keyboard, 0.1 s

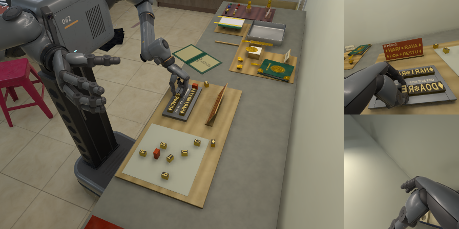R -149 327 421, 99 12 -11, -11 -4 -99, 96, tips 17 -13 122, 29 106 123, 6 107 125, -18 107 121. L -8 803 891, -13 91 -39, -99 -9 11, 9, tips 16 -27 124, 25 -62 126, 6 -44 68, -13 -41 61. Camera 849, -3 73 69, 100 5 0

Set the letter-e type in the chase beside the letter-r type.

L> a1 f2 x9
